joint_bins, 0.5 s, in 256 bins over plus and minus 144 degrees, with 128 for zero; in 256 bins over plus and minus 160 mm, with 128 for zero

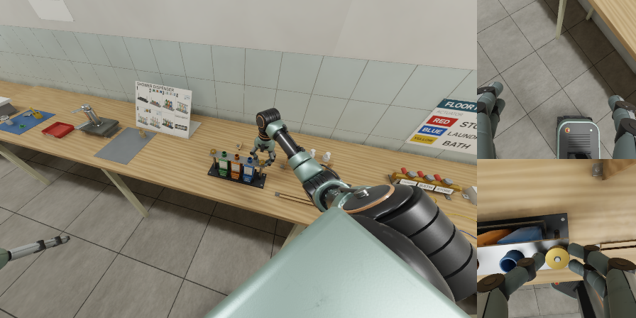R joints 23 34 80 32 -105 140, 513 -463 973, 0 0 -100, -82 -57 0, 28, tips 0 -23 145, 12 22 146, -12 22 147. L joints 17 29 126 35 -112 110, 501 301 1124, 42 -6 -91, -2 -100 5, 126, tips 0 75 145, 12 -74 147, -12 -74 147. Torso joints 833. Base. Head -35 47. Camera 119 -46 1595, 55 -39 -73, -58 -82 0

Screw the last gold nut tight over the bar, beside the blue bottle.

128 128 128 128 128 132 9 128 150 118 128 111 121 128 111 121 128 128 128 128 128 128 255 128 128 128 128 128 128 128 128 128 128 128 128 128 128 128
